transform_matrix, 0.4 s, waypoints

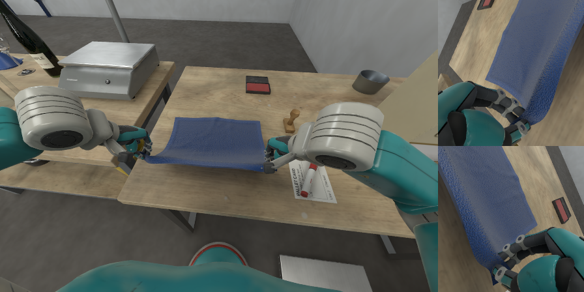R 284 -88 115, -13 -4 -99, 94 30 -14, 2, tips 12 27 81, 16 39 83, 4 38 82, -7 28 37, -14 27 33. L 278 200 115, -14 4 -99, -96 25 14, 2, tips 12 -26 81, 15 -38 82, 4 -38 81, -7 -28 37, -14 -27 34. Camera 109 9 394, 60 7 -80, 11 -99 0
right matrix: -0.305 0.943 -0.135 0.284 0.952 0.302 -0.042 -0.088 0.001 -0.141 -0.990 0.115; gripper: 0.002; thumb: 0.012 0.027 0.081; index: 0.016 0.039 0.083; middle: 0.004 0.038 0.082; ring: -0.007 0.028 0.037; little: -0.014 0.027 0.033
left matrix: -0.257 -0.957 -0.137 0.278 -0.966 0.254 0.040 0.200 -0.004 0.142 -0.990 0.115; gripper: 0.002; thumb: 0.012 -0.026 0.081; index: 0.015 -0.038 0.082; middle: 0.004 -0.038 0.081; ring: -0.007 -0.028 0.037; little: -0.014 -0.027 0.034

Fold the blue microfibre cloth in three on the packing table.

right matrix: -0.322 0.933 -0.160 0.278 0.947 0.317 -0.057 -0.087 -0.003 -0.170 -0.986 0.148; gripper: 0.000; thumb: 0.011 0.037 0.077; index: 0.014 0.033 0.080; middle: 0.004 0.034 0.080; ring: -0.007 0.027 0.037
left matrix: -0.290 -0.943 -0.163 0.273 -0.957 0.286 0.050 0.199 -0.001 0.170 -0.985 0.148; gripper: 0.000; thumb: 0.011 -0.035 0.077; index: 0.014 -0.032 0.080; middle: 0.004 -0.034 0.079
